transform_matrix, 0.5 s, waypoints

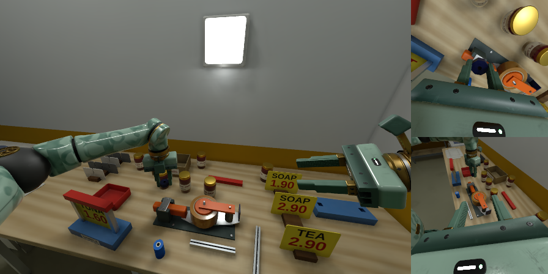R 462 -151 1152, 33 85 -40, 94 -27 20, 54. L 567 246 968, 0 -1 -100, 33 -94 1, 32. Base. Camera 177 16 1357, 89 16 -42, 18 -98 0
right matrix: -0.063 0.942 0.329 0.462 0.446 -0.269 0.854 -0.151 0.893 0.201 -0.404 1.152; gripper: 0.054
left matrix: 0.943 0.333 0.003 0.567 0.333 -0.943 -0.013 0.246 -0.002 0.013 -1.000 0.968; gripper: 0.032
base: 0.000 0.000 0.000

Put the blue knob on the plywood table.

right matrix: -0.004 0.985 0.173 0.529 0.595 -0.137 0.792 -0.048 0.804 0.106 -0.585 1.076
left matrix: 0.998 0.062 0.007 0.581 0.062 -0.998 -0.012 0.360 0.007 0.012 -1.000 0.885; gripper: 0.000
